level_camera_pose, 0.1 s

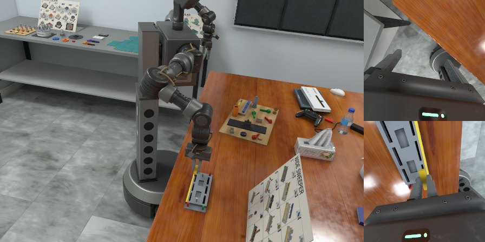R 130 900 1051, 0 100 0, -98 0 22, 13. L 239 782 2244, 0 100 0, 23 0 -97, 110. Base. Camera 975, 4 53 85, 100 -7 0
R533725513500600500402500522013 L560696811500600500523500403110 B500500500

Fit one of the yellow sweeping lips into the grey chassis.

R532729512500600500402500522000
